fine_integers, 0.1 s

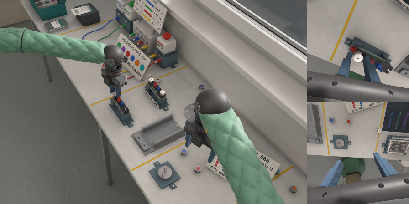R 658 -267 289, 0 0 -100, 1 -100 0, 74. L 780 241 94, 0 0 -100, -3 -100 0, 29. Camera 154 -476 1072, 53 42 -74, 66 -75 4
65830,-26667,28920,31401,122,-54,7379,77982,24098,9364,31379,-538,10,2871

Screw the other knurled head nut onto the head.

66128,-29996,26523,31381,885,-66,4109,78056,24251,13744,31372,-471,-3,2871
